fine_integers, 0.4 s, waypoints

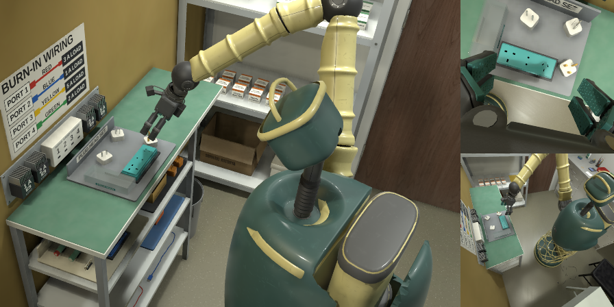R 666 -205 170, 39 14 -91, 28 -96 -2, 112. Base. Camera -232 854 1203, 39 -67 -63, -82 -56 9
66562,-20491,16963,-29615,-4235,-6377,11191,0,0,0

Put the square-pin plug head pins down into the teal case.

66719,-21779,17064,-29902,-4135,-6449,11194,0,0,0
